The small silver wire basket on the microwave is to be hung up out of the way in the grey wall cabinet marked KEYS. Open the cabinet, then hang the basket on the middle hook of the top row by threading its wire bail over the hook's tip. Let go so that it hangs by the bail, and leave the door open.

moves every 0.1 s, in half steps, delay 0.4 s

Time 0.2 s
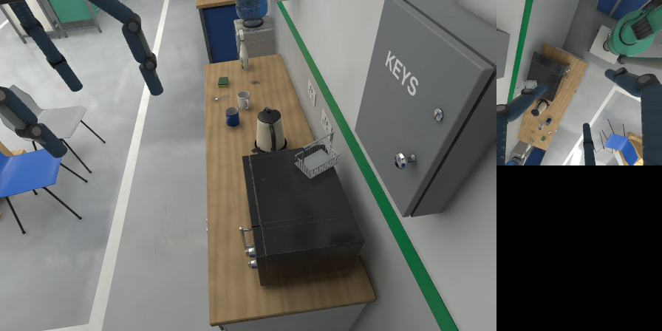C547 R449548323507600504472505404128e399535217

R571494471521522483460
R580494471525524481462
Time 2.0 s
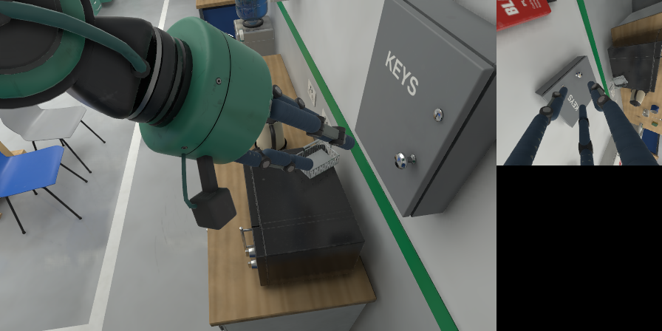C547 R515561316567565535445576465050e381540197

R545572556525524479500
R544574558525524479500
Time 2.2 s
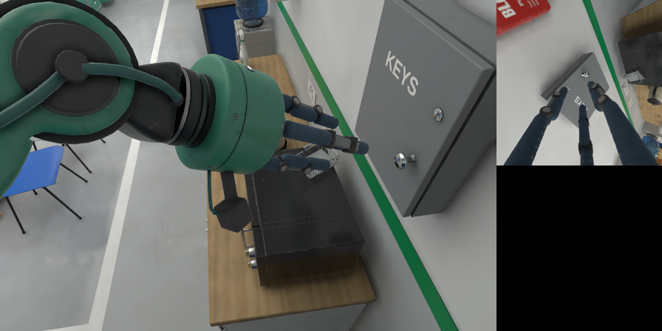C547 R521567320575557533448582476050e383540198

R540574556524522478500
R544574553524522478500
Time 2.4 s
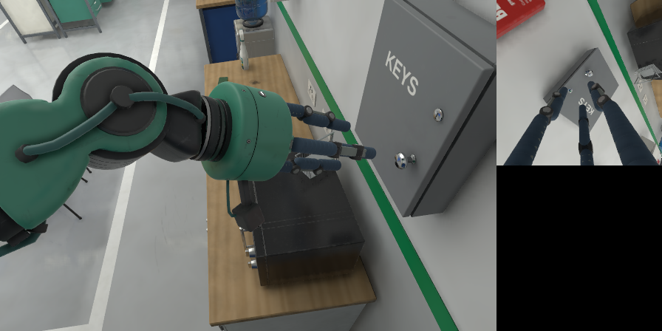C547 R526574325581549532452587488050e386541201

R547580551525522479500
R549576547523522480500
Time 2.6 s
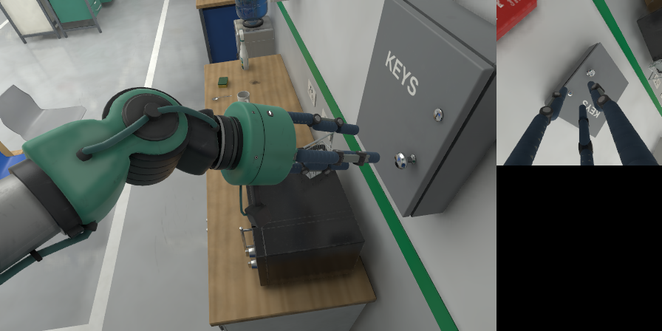C547 R531582331587541528457590499050e390543205

R544566538520520481500
R535550529516514485500
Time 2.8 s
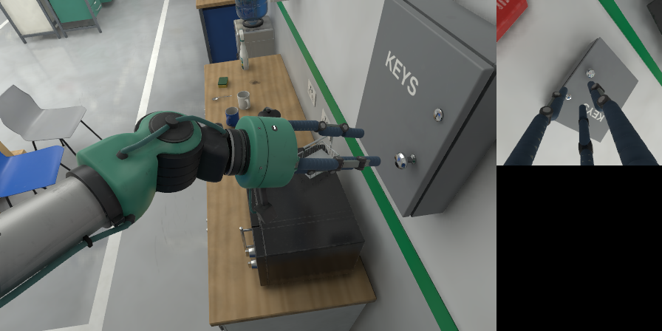C547 R535589336591533524464593510050e395545212

R523536517511508490500
R512516508507504494500
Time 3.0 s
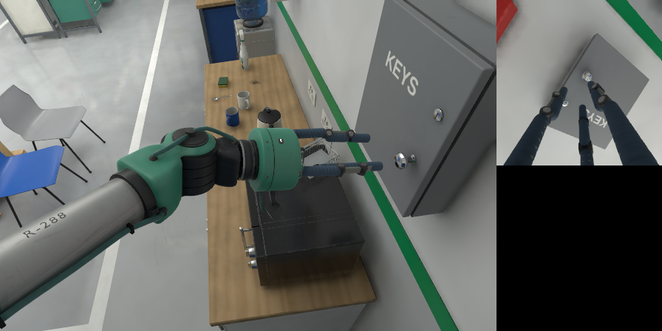C547 R540597341595525518472594520050e401549220

hold
hold
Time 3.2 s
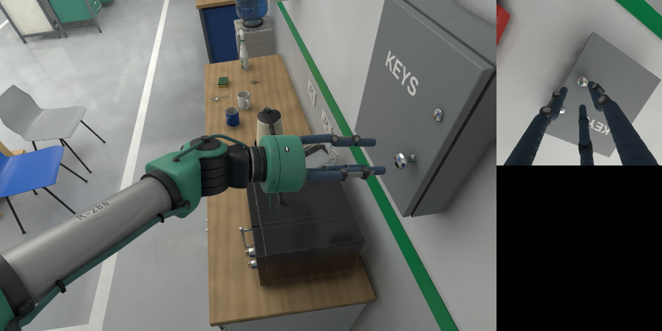C547 R545604345598518513479594528050e407553229

R499500497
hold
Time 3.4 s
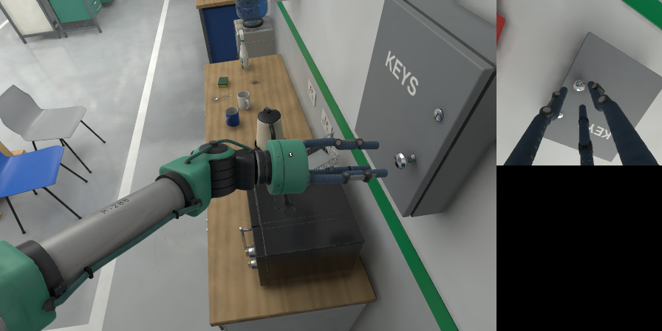C547 R547607346598515511483593532050e410555234

hold
R511500501
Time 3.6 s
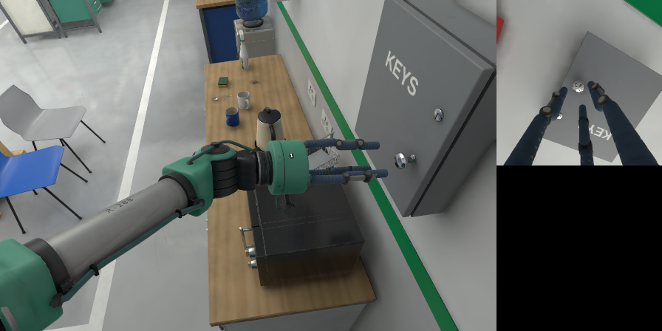C547 R547607347598514511483593533050e411556236

R525502503
R543504507
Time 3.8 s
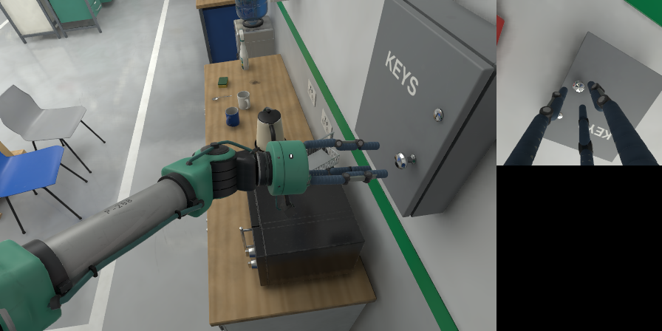C547 R547607346598514511483593533050e410556235

R554506507500502500500
R552504507
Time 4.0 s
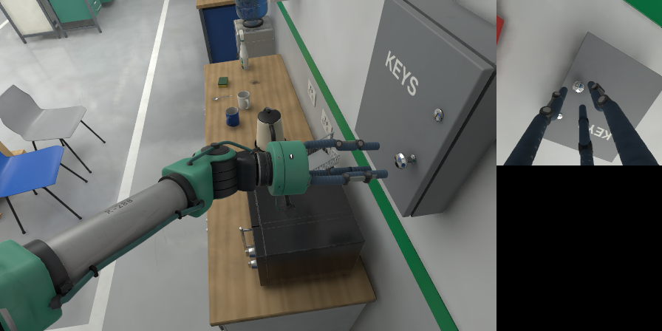C547 R547607346598514511483593533050e410556235

R546506506
R532502502
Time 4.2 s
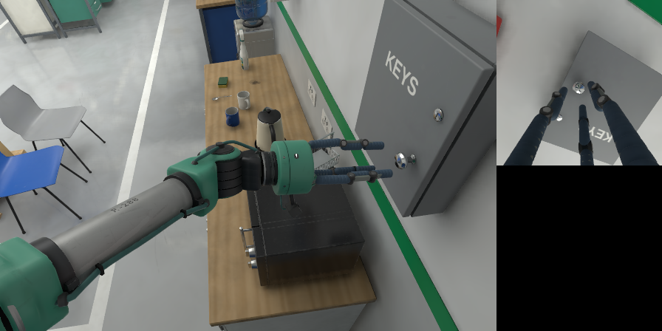C547 R551608347598514511483593533050e411556236

R519502502
hold
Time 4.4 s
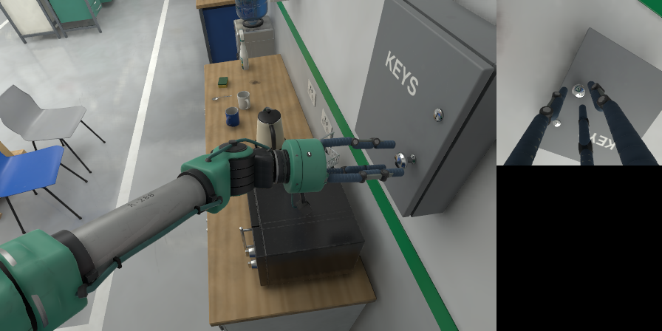C547 R557608347598514510483593533050e414557239

hold
hold
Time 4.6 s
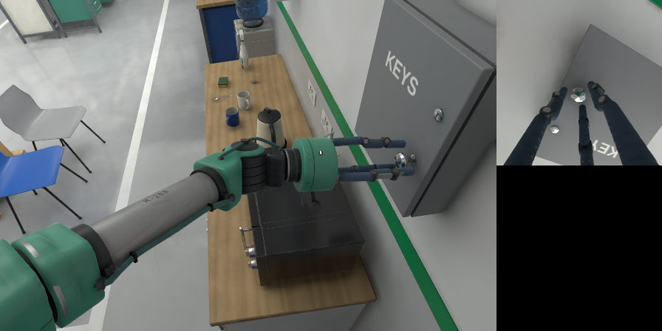C547 R561609348598514510483593533050e417558242

R501500498500500500468
R501500498
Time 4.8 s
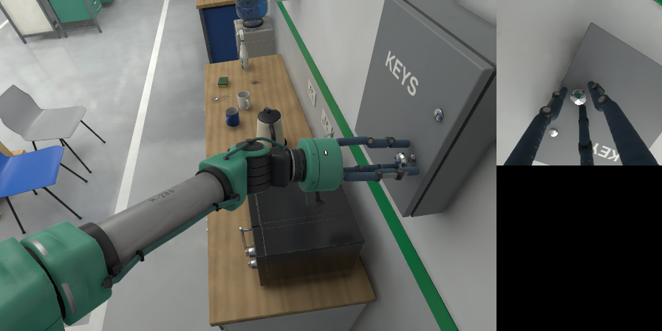C547 R563609348598514510483593533050e418558243

hold
hold
hold
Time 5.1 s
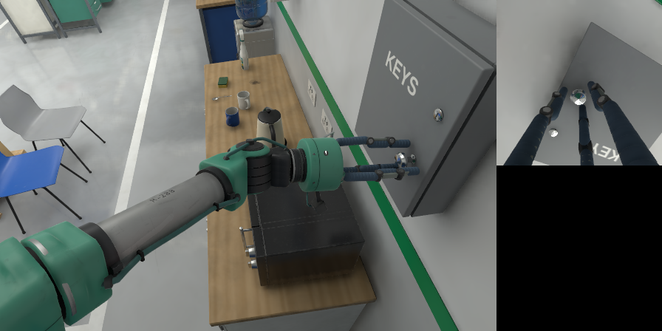C547 R563609348598514510483593533050e418558243

hold
hold
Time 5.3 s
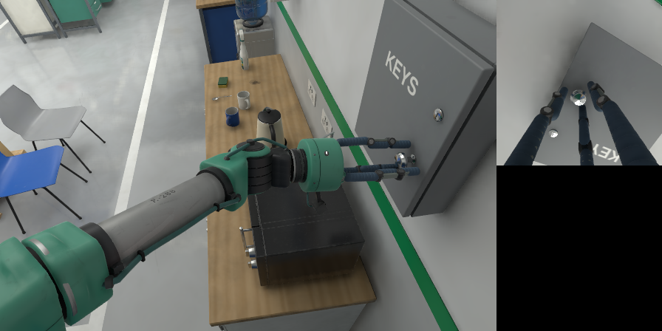C547 R563609348598514510483593533042e418558243

hold
R496500500
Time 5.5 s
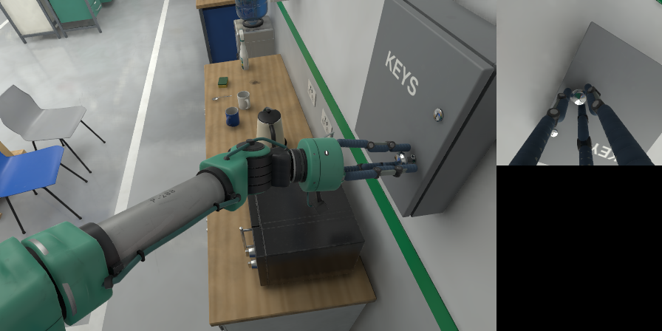C547 R563609348599514510484593533034e418558243

R489500499500504500500
R473500501500510500500
R455500501500518500500
R438500506500526500500
R429500511500530500500
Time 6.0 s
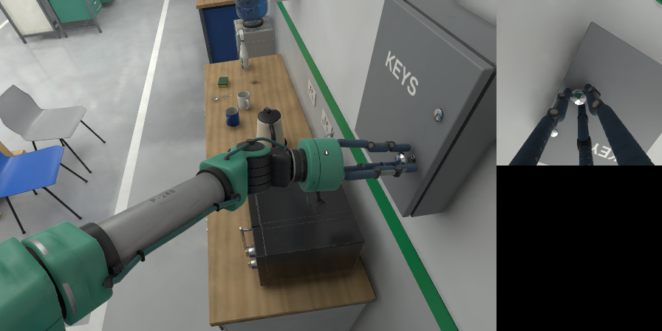C547 R563609348599514510484593533033e418558243

R422500517500534500500
R422500521500534500500
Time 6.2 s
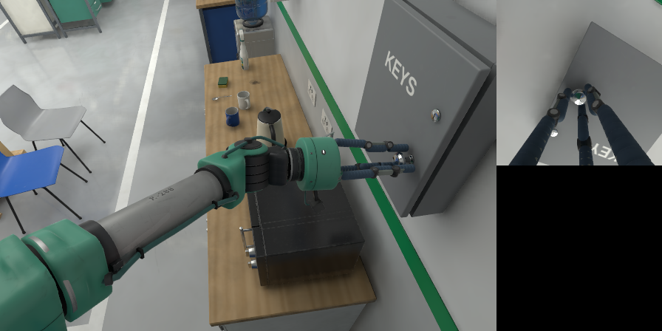C547 R561609348599514507485593533033e418558244

R427500524500532500500
R433500526500528500500
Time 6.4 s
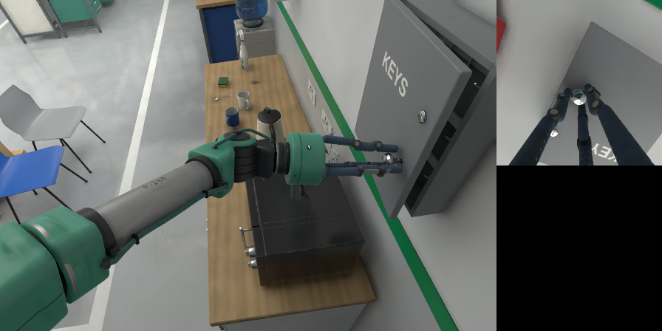C547 R555609349599514497488593534033e418558247

R448500522500522500500
R466500515500512500500
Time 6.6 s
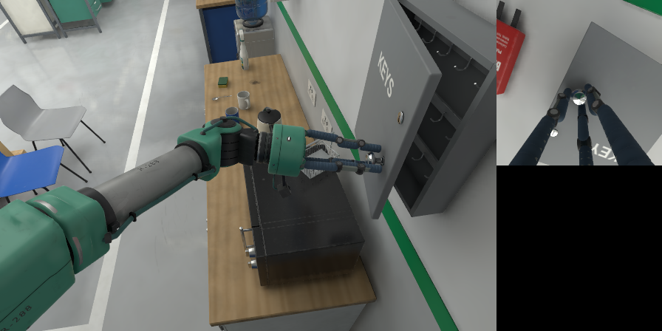C547 R546609350598514484493593536033e418559254

R484500506500504500500
hold
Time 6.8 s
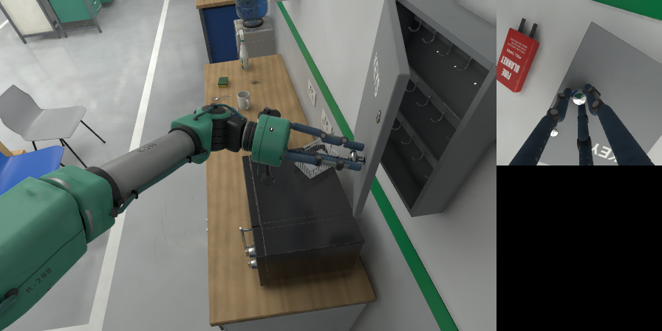C547 R539609352595513471498593536033e419561262

hold
hold
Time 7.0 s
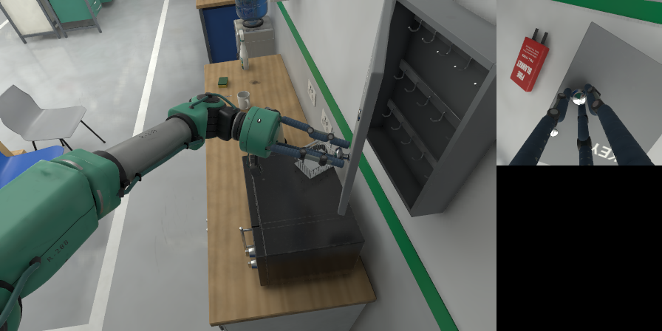C547 R533609355592513462501593536034e420563269

R498498499500500500500
hold
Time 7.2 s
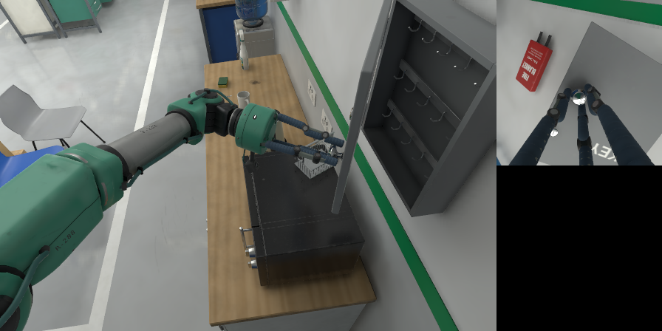C547 R531609356590513460502593536033e420564271

hold
hold
hold
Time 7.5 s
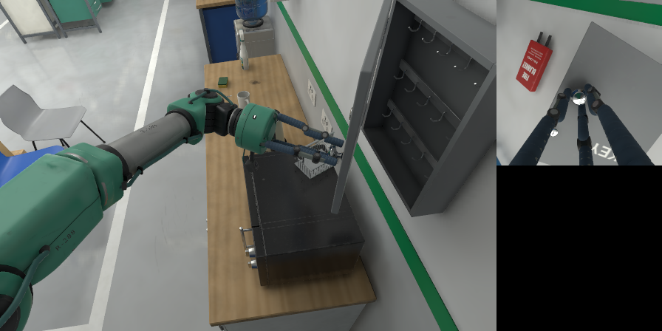C547 R531609356591513460502593536033e420564271

hold
hold
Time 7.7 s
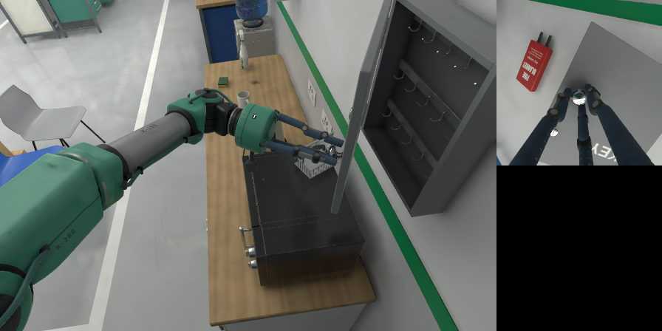C547 R531609356590513459502593536033e420564271

hold
R498498499500500500530
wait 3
R502500501
hold
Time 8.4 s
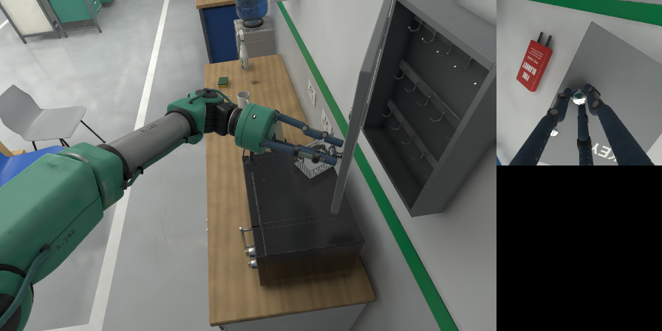C547 R531609356590513459502593536034e420564271

R497500501502500501500
R487500505505496503500
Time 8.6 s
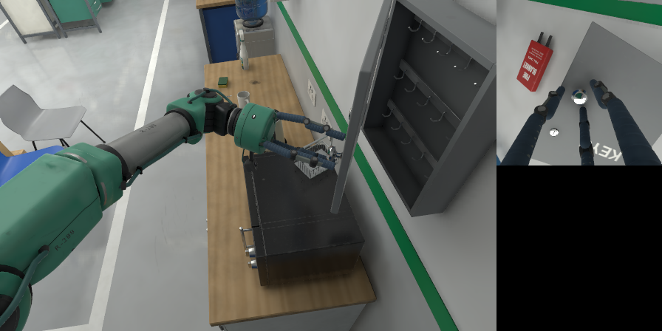C547 R531608356590513459502593536064e420564271

R472498507510494507500
R454496509519492511500
R447494509526492514486
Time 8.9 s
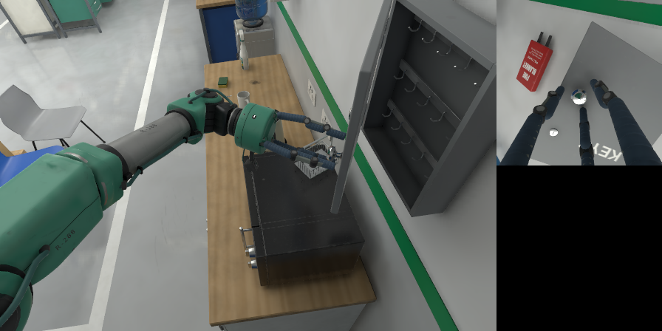C547 R531609356590513459502593536064e420564271

R451488492531490519500
R464478472533490520500
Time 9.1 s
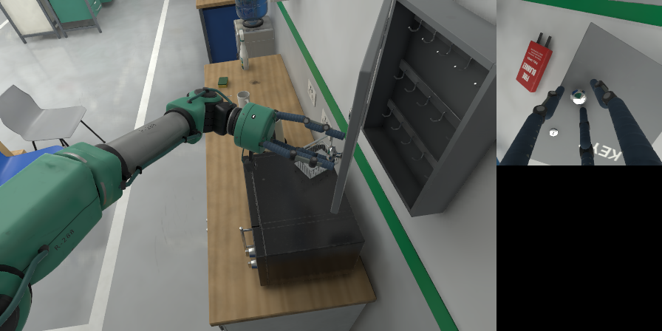C547 R530609357591515461501593538064e419564270

R481466447535490520500
R493464435534490522500
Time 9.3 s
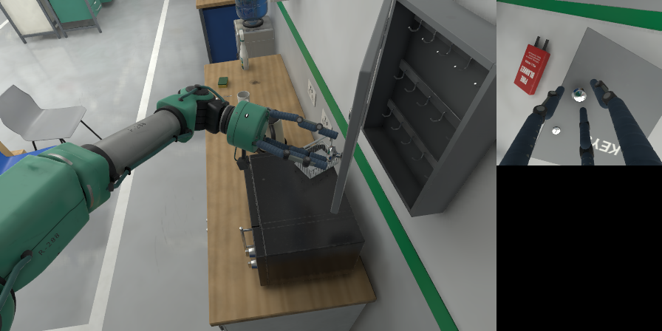C547 R526608357591520464497590543064e417562267

R501462428533490524500
R509462425531492523500
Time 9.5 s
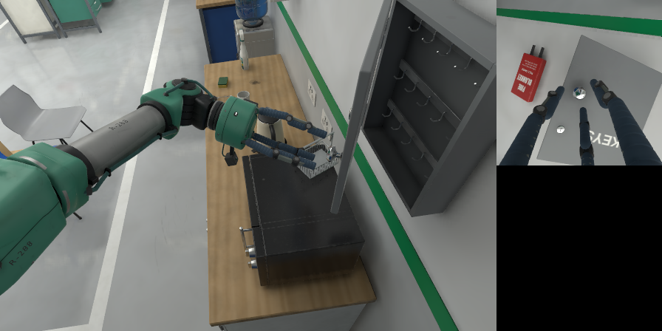C547 R520608358591529470490585552064e414559261

R520468428532492521500
R534476432532492521500
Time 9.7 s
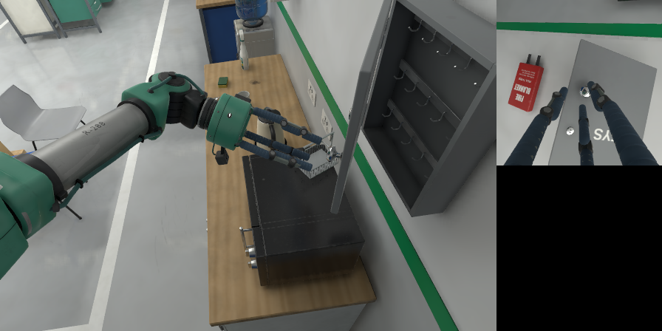C547 R518605353590538477483577562050e411555250

R549484437535490520500
R561496449535490520500
